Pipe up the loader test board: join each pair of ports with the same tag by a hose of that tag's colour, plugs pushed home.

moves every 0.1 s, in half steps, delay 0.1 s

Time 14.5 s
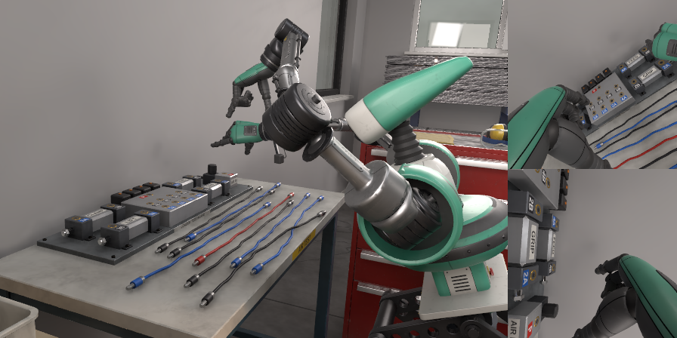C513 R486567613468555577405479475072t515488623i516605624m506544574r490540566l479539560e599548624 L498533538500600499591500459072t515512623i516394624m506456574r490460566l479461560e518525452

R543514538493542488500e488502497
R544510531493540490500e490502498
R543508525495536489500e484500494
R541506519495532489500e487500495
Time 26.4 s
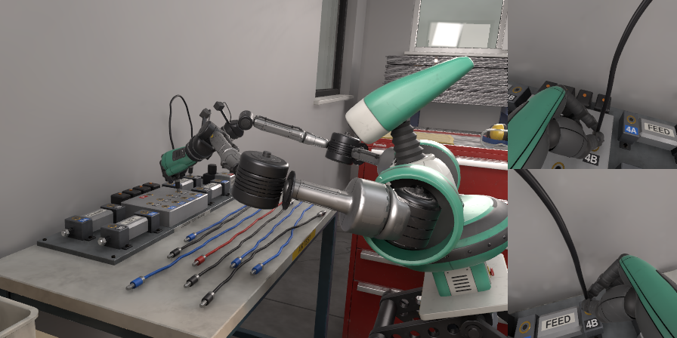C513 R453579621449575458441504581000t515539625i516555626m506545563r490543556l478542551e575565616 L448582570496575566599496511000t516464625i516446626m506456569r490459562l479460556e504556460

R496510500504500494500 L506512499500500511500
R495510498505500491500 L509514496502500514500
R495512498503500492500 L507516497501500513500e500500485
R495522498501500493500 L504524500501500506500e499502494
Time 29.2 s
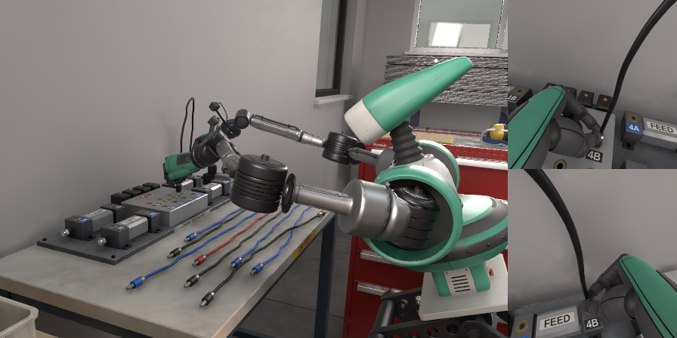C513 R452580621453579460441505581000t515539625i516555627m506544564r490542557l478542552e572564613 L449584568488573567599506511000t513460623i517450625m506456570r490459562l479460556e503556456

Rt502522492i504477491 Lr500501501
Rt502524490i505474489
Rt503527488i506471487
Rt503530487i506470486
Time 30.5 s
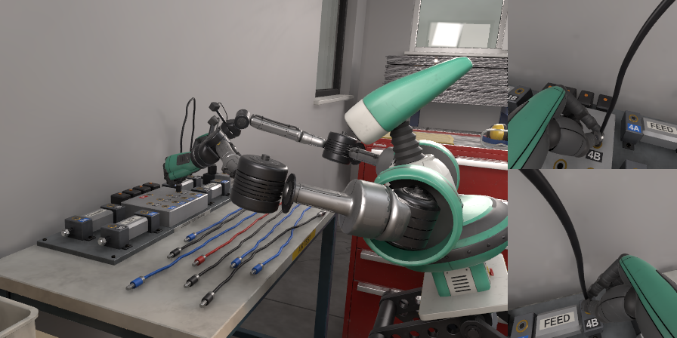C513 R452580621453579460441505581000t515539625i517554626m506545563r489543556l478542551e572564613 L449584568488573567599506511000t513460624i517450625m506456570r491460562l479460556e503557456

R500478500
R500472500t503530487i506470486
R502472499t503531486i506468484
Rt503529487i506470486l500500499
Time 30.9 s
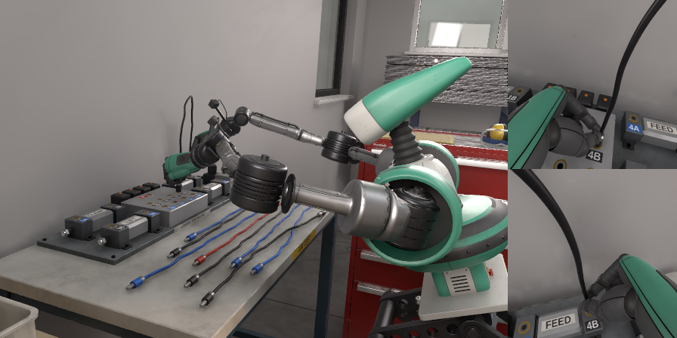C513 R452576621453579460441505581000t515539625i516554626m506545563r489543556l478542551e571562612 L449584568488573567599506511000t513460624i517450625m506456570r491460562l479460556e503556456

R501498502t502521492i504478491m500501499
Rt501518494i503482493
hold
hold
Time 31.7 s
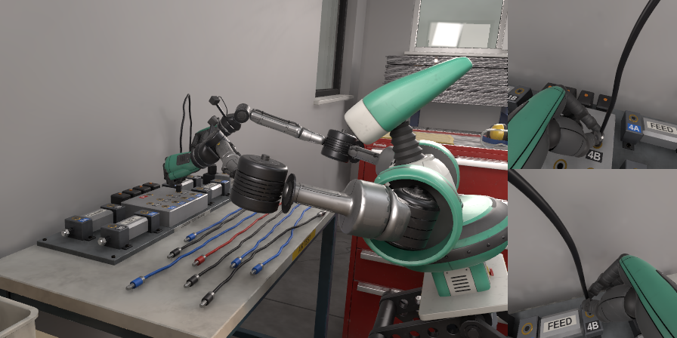C513 R452576621453579460441505581000t515539625i516555627m506545562r489543556l478542550e571562612 L449584568488573567599506511000t513460624i517450625m506456570r491460562l479460556e503556456

hold
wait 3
R501502502
R501506502
R500508500
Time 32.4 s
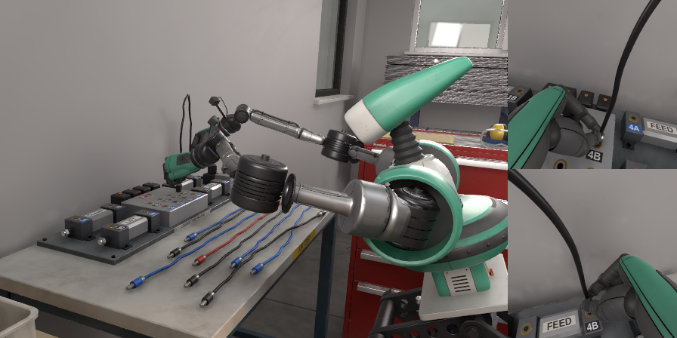C513 R452577621453579460441505581000t515539625i516555627m506545562r489543556l478542550e571562612 L449584568488573567599506511000t513460624i517450625m506456570r491460562l479460556e503557456

R500508500
R500508500
R503512501
R503514501
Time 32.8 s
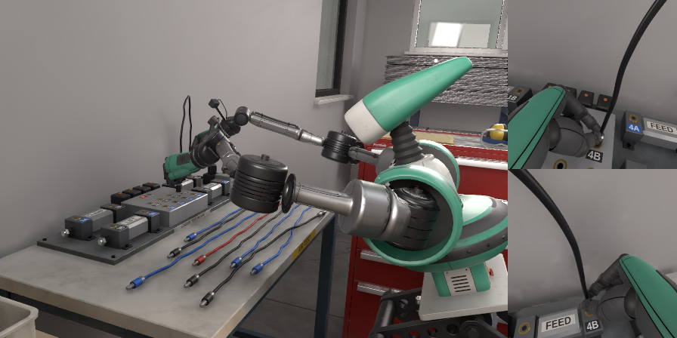C513 R452579621453579460441505581000t515539625i516555627m506545562r489543556l478542550e572563613 L449584568488573567599506511000t513460624i517450625m506456570r491460562l479460556e503557456

hold
Rt502520492i504478491
Rt502523491i504475490
Rt502525489i505472488
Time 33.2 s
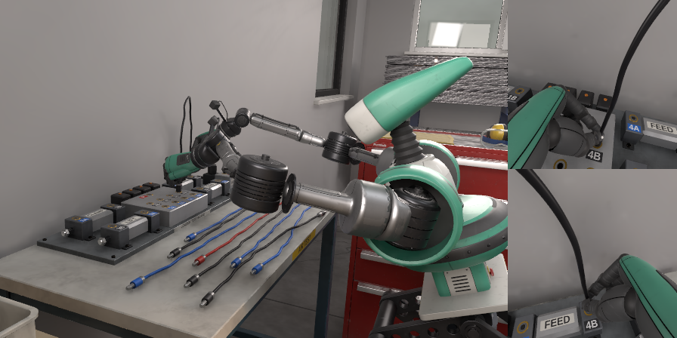C513 R452579621452579460441505581000t515539625i516555627m506545562r489543556l478542550e572564613 L449584568488573567599506511000t513460624i517450625m506456570r491460562l479460556e503557456

R500508500t503529487i506469485
R501514497501500502500t503533484i506467483
R503520497502500504500t503533485
R504522500e511504510
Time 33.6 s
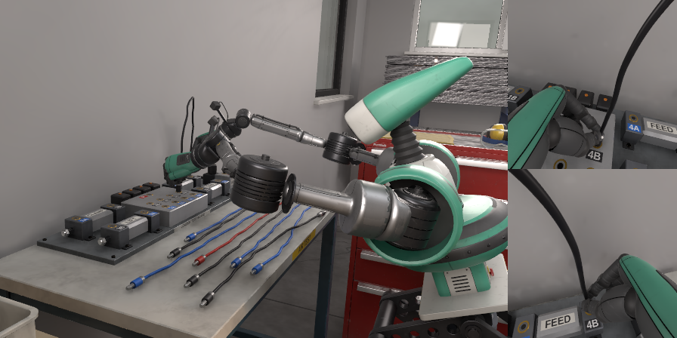C513 R452580620451578461441503581000t515539625i516554626m506545562r489543556l478542550e573565614 L449584568488573567599506511000t513460624i517450625m506456570r491460562l479460556e503557456

R503522503
R499518503
R495520504 Lt503494498i502509496
R494522502 Lt503493498i502510496r499500499
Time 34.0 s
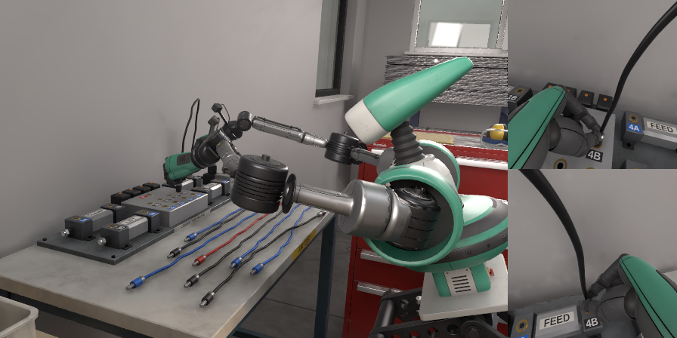C513 R452581621450577461441503581000t515539625i516554626m506545562r489543556l478542550e574565615 L449584568488573567599506511000t513459623i517450625m506456570r490460562l479460556e503557456

R496526500 Lt503492497i502512495m500500499
R499540498t502527488i505472487m500500501l501500501 Lt502496499i501509497
R502554499t502522492i504478491m500500502r500500501 Lt502495499
R501558502t501516495i503483494m500500503r500499502l501499502 Lt503494498i502511496
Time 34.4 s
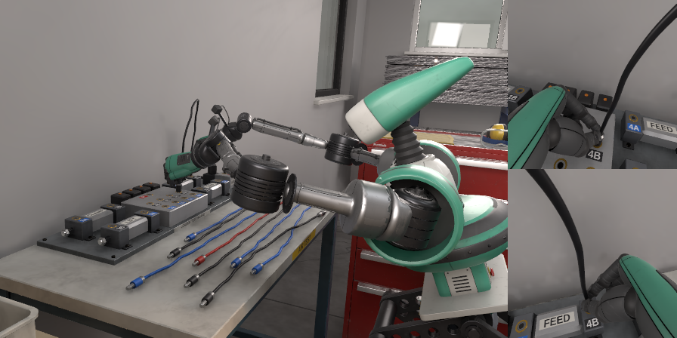C513 R452582621449577461441502581000t516538625i517554626m506545563r489543556l478542551e575566616 L449584568488573567599506511000t513459624i517450625m506456569r490460562l479460556e503557457

R498554501t500512496i501488496m500499504r500499503l501499503 Lt503493497i502512495r500499499
R497552499i501488496m500499504r500499504l501499503 Lt503491497i502513495l500500499
R495548498m500499504r500499503l501499503 Lt503490497i503515494m500500499
R497538499t500513496r500499503 Lt503489496r500500499
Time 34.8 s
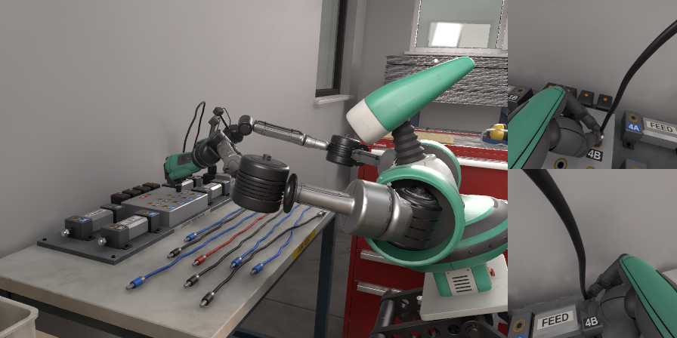C513 R452583621448576461441502581000t516537626i517553626m506544568r490542561l479540555e575566616 L449584568488573567599506511000t513459623i517451625m506456569r490459561l478460555e503557457

R497522499 Lt503488496i503516493l500500499
R497510499m500500501l500500501 Lt503486495i503518492m500500499r500500499
R499498498 Lt504485495i504518492r500499499
R499494498t500514496i501488496 Lt503490497i502513495m500500499
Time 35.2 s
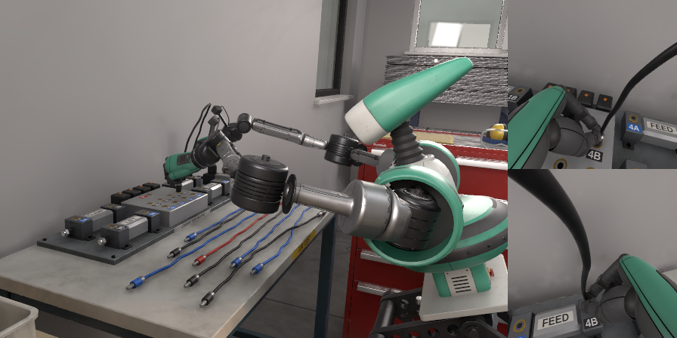C513 R452582621450578461441503581000t515537626i517553626m506543570r490541562l478540556e574566615 L449584568488573567599506511000t513459623i517451625m506456568r490459560l478460554e503557456

R499492498t501515495i502487495 Lt503495499i501509497
Rt501516495i502485495m500500499r500500499 Lm500500501r500500501l501500501
Rt501517494i503483494l501500499 Lt503494498m500500502r500501502
R502494499t501518494i503482493m500500498r500500498 Lt503493498
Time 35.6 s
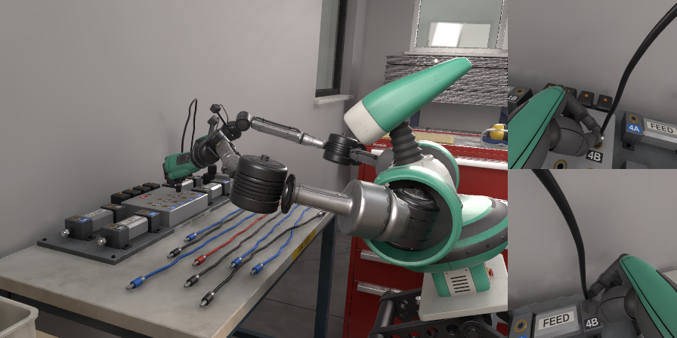C513 R452581621451578461441504581000t515538625i516554626m506544569r490541561l479540556e573565615 L449584568488573567599506511000t512460624i517451625m506456569r490459561l479460555e503557456

Rt501519494i503481493l500501498 Lt504492498i502510497l500500501
Rt502520493i504480492 Li502509497m500500501
Rt501521492i503478491m500500499
Rt499522491i499478490r500501499 Lt503493498
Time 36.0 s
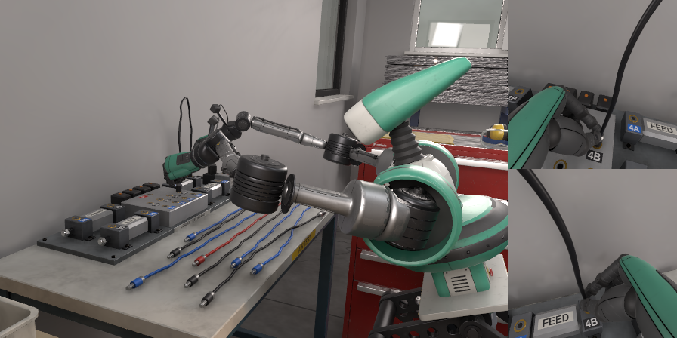C513 R452581621451578461441504581000t515539625i516555627m506544567r490541560l478541554e573565615 L449584568488573567599506511000t513460624i518450625m506456570r490459562l478460556e503556456

Rt502523491i504476490m500501499
Ri505475489m500501499l501500499
Rt502524490i504473488m500501499r500500499
Rt503525489i505472488m500500499
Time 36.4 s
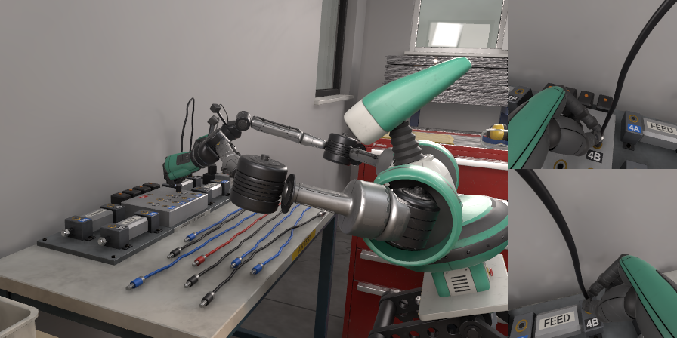C513 R452581620451578461441504581000t515539625i516555627m506545566r490542559l479541553e573565614 L449584568488573567599506511000t513460624i518451625m506456570r490459562l478460556e503556456

Rt503526489i505471487m500500499r500500499
Rt503528488i505471486m500500498r500501499l500501499
Rt503529487i505470486r500501498
Rt503530486i505469485
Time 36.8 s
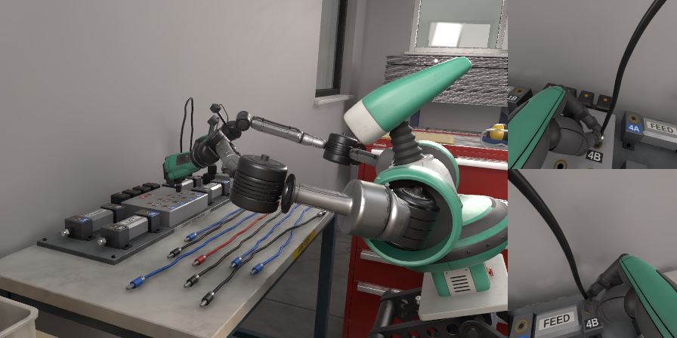C513 R452581621451578461441504581000t515539625i516554626m506545565r490543558l478541552e573565614 L449584568488573567599506511000t513460624i518451625m506456570r490459562l478460556e503556456

Rt503531486i506468484m500500499l500500499
Rt503532485i506467483
Rr500500499
Rt504532485m500500499
hold
Rt503528487i505471486m500501500 Lt503495498i500507497m500500501r500500501l501500501
Rt501512494i502487494m500499505r500499504l500500502 Lt502503500i499497500m500500502r500500502
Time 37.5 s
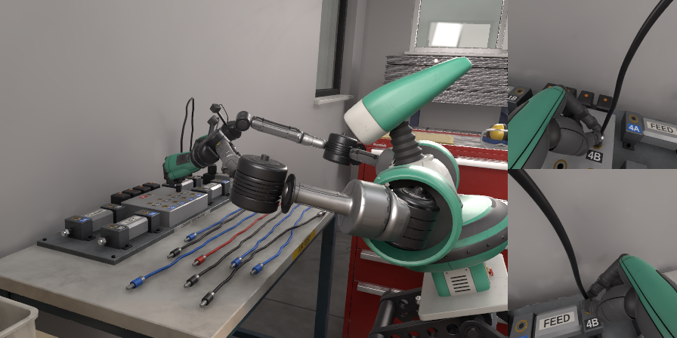C513 R452581621451578461441504581000t515539625i516555626m506545563r490542556l478541551e573565614 L449584568488573567599506511000t513460624i518450625m506456570r490459562l479460556e503556456

Rt500494499i499506499m500501507r500498508l501497505 Lt502511501i498486501m500500504r500501503l500500502
Rt500487499i499513499m500499510l501498505 Lt503514501i498482500r500501503
Rt501485500i499514499m500499506r500499503l500499503 Lt503516501i498484500r500500502l500500502
Rt500489500m500499504r500500502l500500502 Lt502509500i499492500m500500501
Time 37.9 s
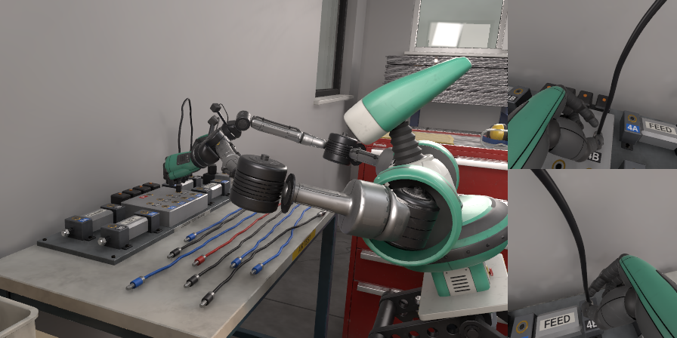C513 R452580621451578461441503581010t515529624i516565625m506544573r490540564l479539556e573565615 L449584569488573567599506510012t515472625i516435625m506456574r490460565l478460558e503556457

Rt500496500i499504500r500500502l500500502 Lt500503500r500500501
Lt500499500l500501501
R503498503t500501500i500499500l501500502 L501496497
R507492506r500500501 L503492492
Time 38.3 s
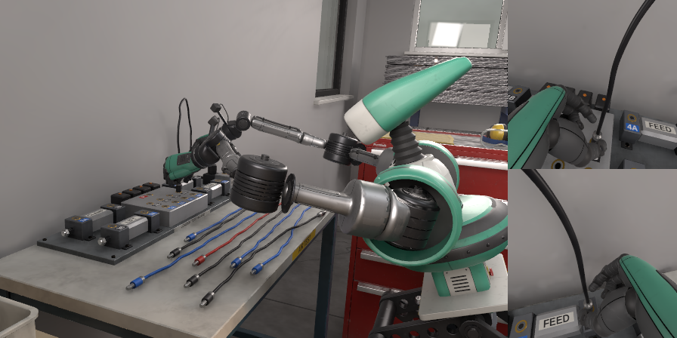C513 R452581621451578461441504581016t515525624i515569625m506544574r490540566l478539558e574565615 L449584569488573567599506510016t515475625i515432626m506456574r490460566l478461560e503557457

R518486507 L508486483e504486483
R533482505 L513480475
R551476502 L521476469
R569476492e560492539 L533476466
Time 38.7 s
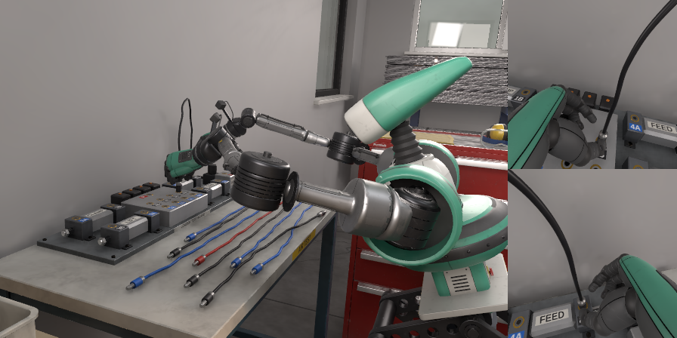C513 R461577622451578461441503581016t515525624i515568625m506544574r490540566l479539559e580564619 L453580563488573567599506511015t515474624i515432626m506456574r490460566l478461560e504554451

R582476482e575490542 L540476467
R593476473 L547478469
R599480466 L551482472
R598480464 L549482472
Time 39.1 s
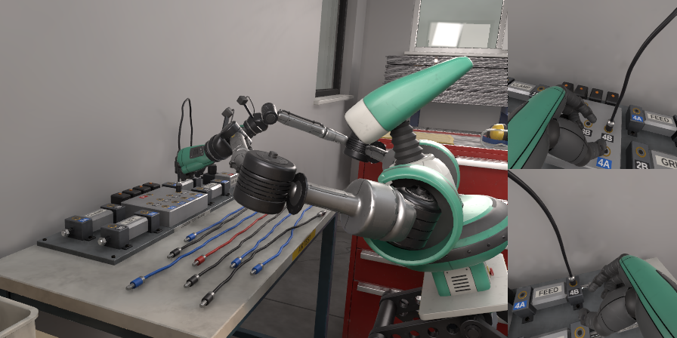C513 R478573617450578462442503581016t515525624i515568625m506544574r490540566l479539559e597563627 L461576557488573567599507511015t515474624i515432626m506456574r490460566l478461560e506553443

R591484468503498497500 L546484471496500500500
R581486472506496493500 L540486467491502499500e512484471
R567492478510494489500 L533490464485504500500e511482476
R553496486518492486500e516494502 L524494459477506501500e512482477
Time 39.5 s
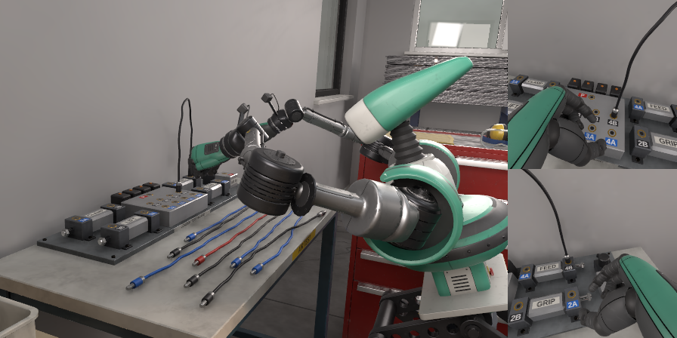C513 R496570610454582464440501580016t515525624i515568625m506544574r490540566l479539559e609563630 L470573550488577563599508509015t515474624i515432626m506456574r490460566l478461560e508550437

R542502491523492482500e509488501 L516498456471506504500
R533504495524490481500e501480497 L511500454467508503500
R529504496526490480500e497482497 L511500454466508502500
R528506494525490478500 L511500454465508504500
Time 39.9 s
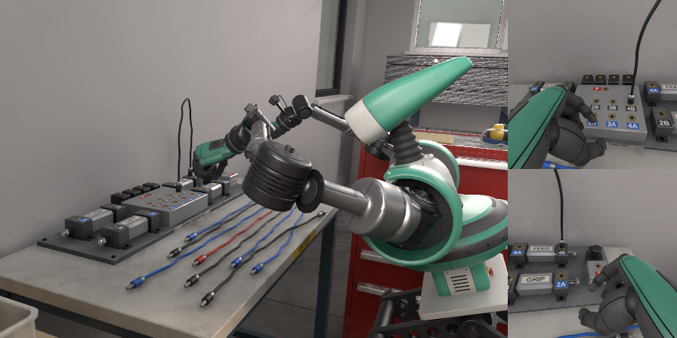C513 R505572609470593480434495575016t515525624i515568625m506544574r490540566l479539559e611560630 L473574538489591541599512501015t515474624i515432626m506456574r490460566l478461560e510546433

R528508494527490477500 L511504454465508504500
R526504495528490479500 L508500453465506504500
R529508496526490480500 L510502452464506502500
R529508496526490480500 L511502454464508502500
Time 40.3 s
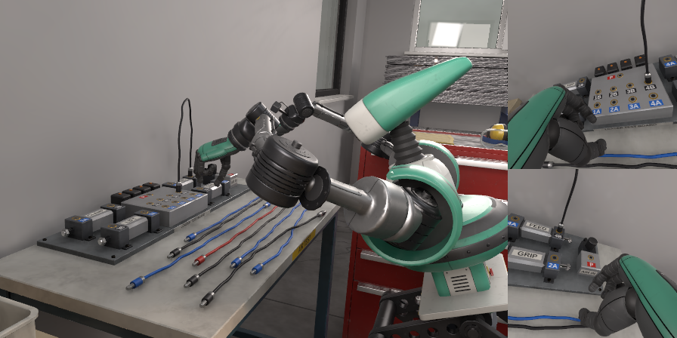C513 R511574609486599497428492569016t515525624i515568625m506544574r490540566l479539559e609558629 L475575526487598516599514492015t515474624i515432626m506456574r490460566l478461560e512544431

R526506495524490481500 L510502458467508503500e508486494
R522506495523492483500 L508502462471506504500e509484496
R518506497518494486500 L506502469477504503500
R514504498511496491500 L505502481483502501500
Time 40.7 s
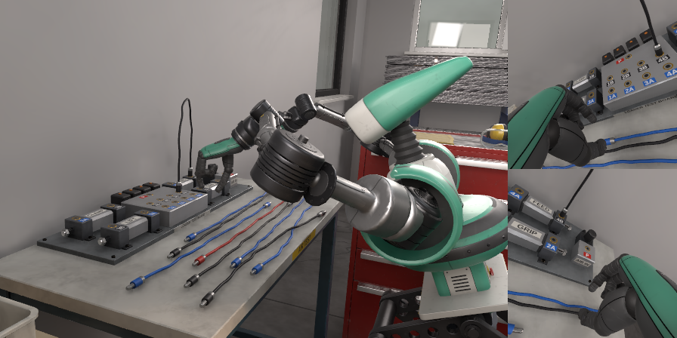C513 R516576609497599511423491564016t515525624i515568625m506544574r490540566l479539559e607557629 L476575519485599499598515485015t515474624i515432626m506456574r490460566l478461560e514542429

R508502499507498495500 L502500490
L501500497
L501500497498500501500
hold
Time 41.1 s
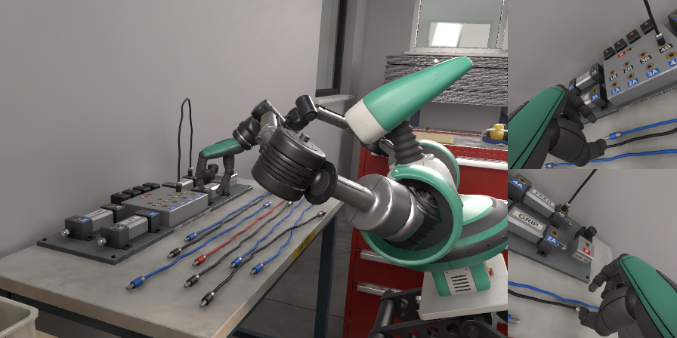C513 R517576609499599514423490563016t515525624i515568625m506544574r490540566l479539559e607556629 L476576517485599495598514484015t515474624i515432626m506456574r490460566l478461560e514541430

hold
R500498500
hold
R499498498
R499498498
hold
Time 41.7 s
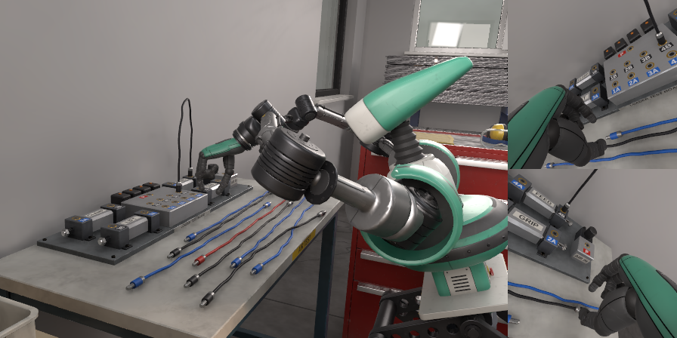C513 R517576609499599514423491563016t515525624i515568625m506544574r490540566l479539559e607556629 L476576517485599494598514484015t515474624i515432626m506456574r490460566l478461560e514541430

hold
R502490499 L503492501e494510501
R504472498501500502500e490510498 L504474500501502502500e485524504
R505454496e485512496 L504454498e483524507
R506448498501500502500e484500489 L503444497501500502500e490514513
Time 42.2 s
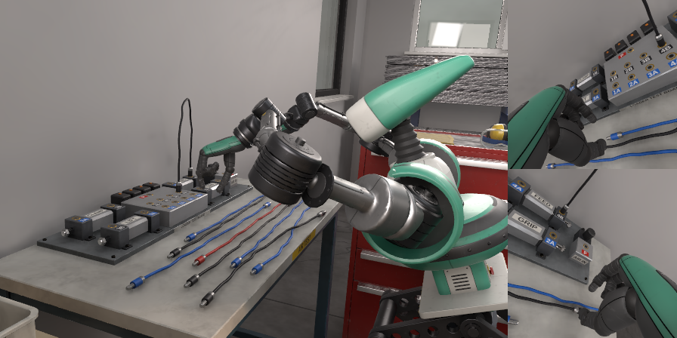C513 R517570608498599514423490563016t515525624i515568625m506544574r490540566l479539559e605557628 L477570517484599495597515483015t515474624i515432626m506456574r490460566l478461560e512545431

R502448499e483496486 L504448498e491514519
R499454503e485492485 L498454501e497508519
R498468501e488496483 L496468502e499508518
R498476501499500498500e490500482 L496476502e502514519
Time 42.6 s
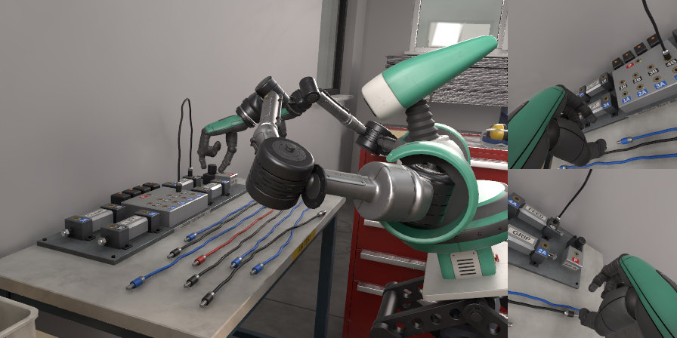C513 R518560608498599514423489562016t515525624i515568625m506544574r490540566l479539559e602556625 L477560517484599495597515484015t515474624i515432626m506456574r490460566l478461560e511547435

R496488502e491506480 L498488501499500498500e504522520
R496502502e491518484 L498502501e503530516
Re492514492 L498508501e500520511
hold
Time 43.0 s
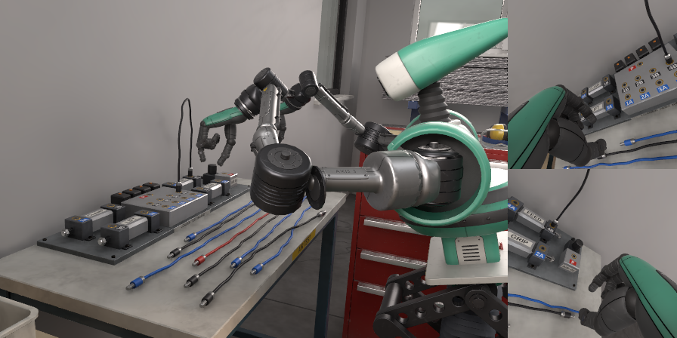C513 R517559609499599514423490563016t515525624i515568625m506544574r490540566l479539559e600558622 L477559517485599495598514484015t515474624i515432626m506456574r490460566l478461560e511552438

hold
R502494499500500500500
R504498498502500499500 L503498497498500501500
R506504498505498496500 L501504493494500501500
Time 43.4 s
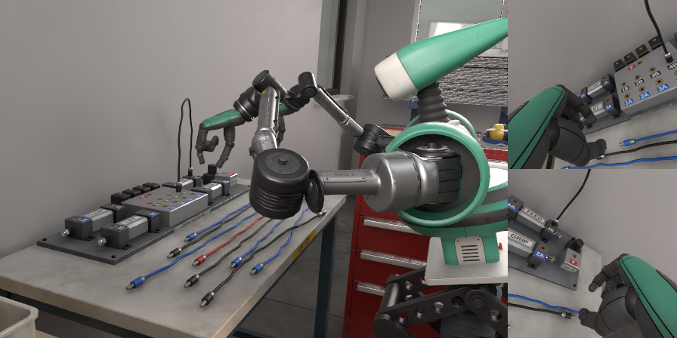C513 R517559609499599514423491563016t515525624i515568625m506544574r490540566l479539559e600558622 L476559517485599495598514484015t515474624i515432626m506456574r490460566l478461560e511551438

R508512499509496492500 L501512487487502501500
R511520500515494489500 L501522478481504502500
R516526497520492485500 L502530469473506503500
R521534498524492481500 L503536462467506505500
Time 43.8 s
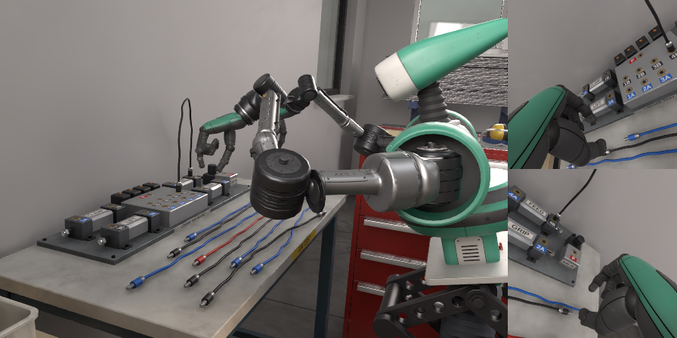C513 R519563609507597525419491558016t515525624i515568625m506544574r490540566l479539559e601559622 L477564512483597481597513479015t515474624i515432626m506456574r490460566l478461560e512552436

R521538498526490480500 L502540460465508504500
R521540498528490479500 L502542460465508504500
R523542497528490479500 L503544457465506504500
R524544496528490479500 L504548455464506502500
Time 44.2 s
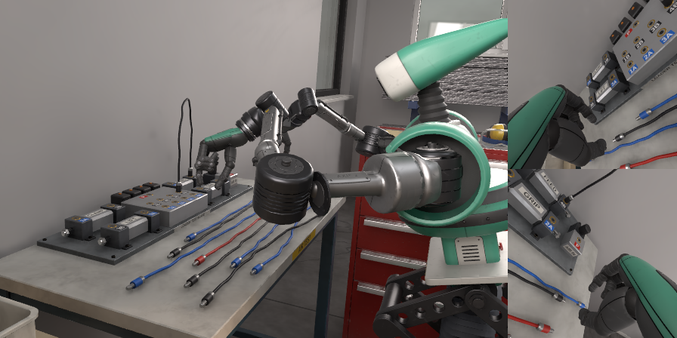C513 R524572609519587545414493550016t515525624i515568625m506544574r490540566l479539559e601560622 L477573502477588458595510471015t515474624i515432626m506456574r490460566l478461560e513553432

R527548497526490480500 L505552452464508502500
R529554496526490480500e511504504 L505556450465508504500
R529560496526492480500e511500504 L505560450467506503500e510508474
R525562498523492482500e507508501 L505564456470506502500e510508478
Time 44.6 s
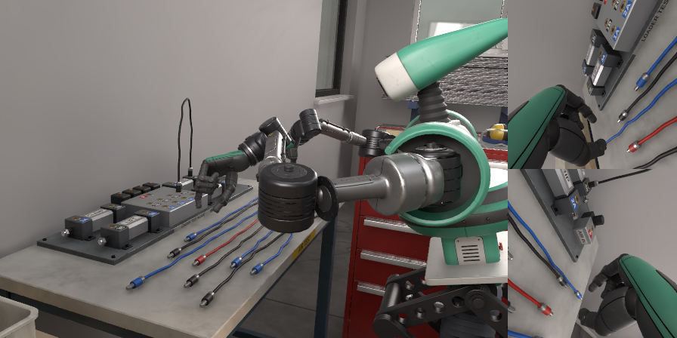C513 R530582609527575561410496544016t515525624i515568625m506544574r490540566l479539559e603561623 L477583492473575440593505464015t515474624i515432626m506456574r490460566l478461560e515556426

R519560498518494486500e506514499 L503560466477506503500
R511556500513496490500 L501556478484504503500
R503544501508496494500 L497542488489502500500
R500530500 L497530497494500501500
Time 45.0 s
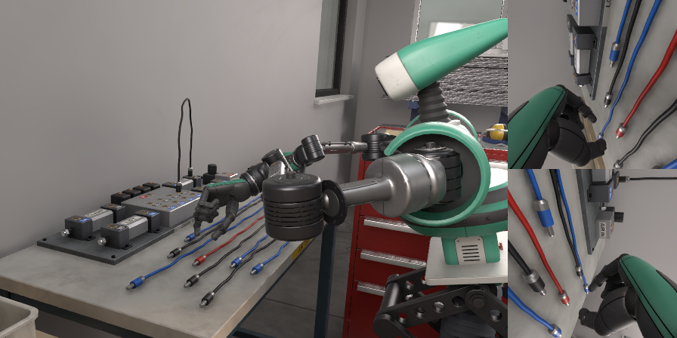C513 R533594610531564571408500540016t515525624i515568625m506544574r490540566l479539559e604564622 L477595485469564430592501460015t515474624i515432626m506456574r490460566l478461560e516558424

R500516500 L498516501
R500506500
hold
hold
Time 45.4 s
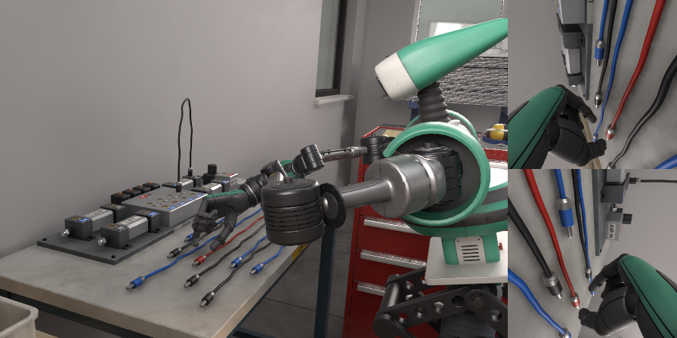C513 R533597610531563572408500539016t515525624i515568625m506544574r490540566l479539559e604565622 L477598485469563428592501461015t515474624i515432626m506456574r490460566l478461560e516559424

R497512503500502500500t500504500i500496500 L501512502500502500500t500495500i500506500
R496526506 L501524502499504498500
R497532503t500504500i500496500 L501528502t500495500i500506500
R498530501t500504500i500496500 L500526500502502499500t499495500i500507500
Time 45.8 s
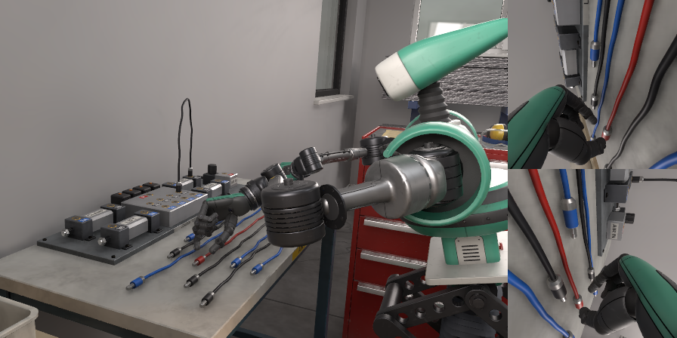C513 R533601611531563571408500540011t515529624i515565625m506544574r490540566l479539559e604567622 L477602485468563429591500459009t515470625i516437626m506456574r490460566l478461560e517561424

R500522500i500496500 L500522500t499496500i500506500
R500514500t500503500i500496500 L499514498t500495500i501507500
Rt500504500i500495500 Lt500495500i501507500
Ri501495500 Lt500495500i501507499
